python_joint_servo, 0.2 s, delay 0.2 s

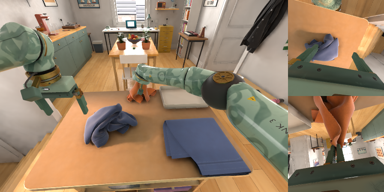R joints 103 -2 -113 47 -145 53 -115, 788 -26 190, 85 -1 -52, 1 100 -1, 6. L joints 110 53 -85 111 144 -125 103, 460 245 245, 0 0 -100, 0 100 0, 110. Torso joints 279. Base. Head -3 38. Camera 177 -4 526, 78 -3 -62, -4 -100 0
right.servo_j([1.795, -0.032, -1.974, 0.813, -2.539, 0.919, -2.013])
right.gripper.move(0.006)
left.servo_j([1.918, 0.923, -1.475, 1.931, 2.519, -2.181, 1.796])
left.gripper.move(0.110)
torso.move(0.279)
base.move(0.000, 0.000, 0.000)
head.move(-0.044, 0.672)

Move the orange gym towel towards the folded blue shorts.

right.servo_j([1.746, 0.019, -1.995, 0.894, -2.501, 0.937, -2.021])
right.gripper.move(0.005)
